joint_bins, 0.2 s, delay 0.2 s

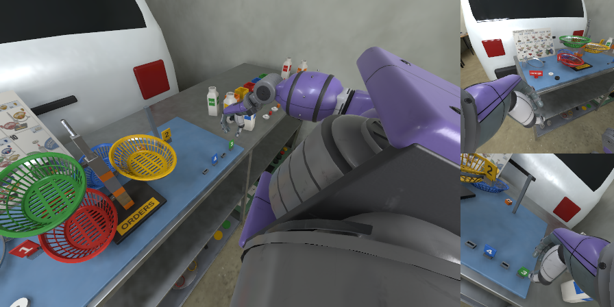R joints 138 124 -112 108 77 -47 2, 317 -576 884, 5 -1 -100, 96 -26 5, 29, tips 15 25 124, 24 69 125, 6 68 125, -10 40 66. L joints 103 115 -89 124 131 -48 -23, 309 333 948, -17 -47 -87, -94 34 0, 15, tips 15 -32 125, 24 -61 125, 7 -62 125, -10 -40 66. Torso joints 393. Base. Head -69 44. Camera 129 -77 1277, 27 -67 -69, -93 -37 0

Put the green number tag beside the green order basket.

128 128 128 128 128 128 128 75 128 128 128 128 128 128 128 128 128 128 128 128 128 128 128 128 128 128 128 39 128 128 128 128 128 128 128 128 128 128 128 128 128 128 128 128 128 128
